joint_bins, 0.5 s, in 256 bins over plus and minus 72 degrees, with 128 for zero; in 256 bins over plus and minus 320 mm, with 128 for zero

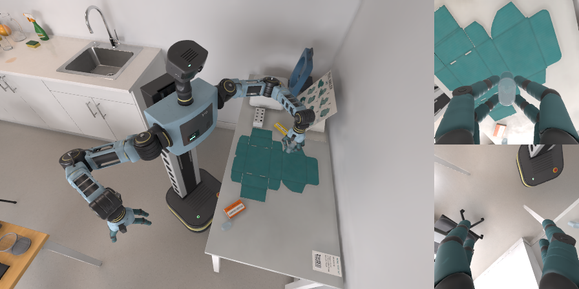R joints 99 129 -81 133 -83 106 115, 219 -472 271, 0 0 -100, 34 94 0, 112, tips 19 -66 131, 19 66 131, -19 66 131, -19 -66 131. L joints 56 67 -51 105 -100 100 32, 457 341 196, 0 0 -100, 100 -1 0, 20, tips 18 19 130, 19 -18 130, -19 -18 131, -19 19 131. Torso joints 716. Base. Camera 631 -425 1094, -42 45 -79, 74 68 -1

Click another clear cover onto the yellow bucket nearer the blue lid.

128 128 128 127 128 128 128 255 128 128 128 128 128 128 128 128 128 128 128 128 128 128 128 128 128 128 128 13 128 128 128 128 128 128 128 128 128 128 128 128 128 104 183 154
